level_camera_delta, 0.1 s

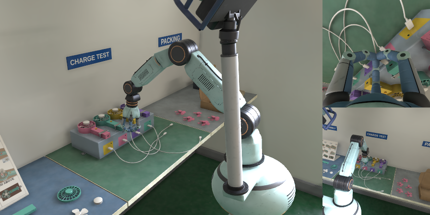R -172 687 1324, -11 99 0, -90 -10 43, 0, tips 0 -6 134, 7 4 134, -6 2 134. Base. Camera 796, 0 38 92, 100 1 0

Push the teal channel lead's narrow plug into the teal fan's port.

R499499500501499500501t500511492i484491486m516492486
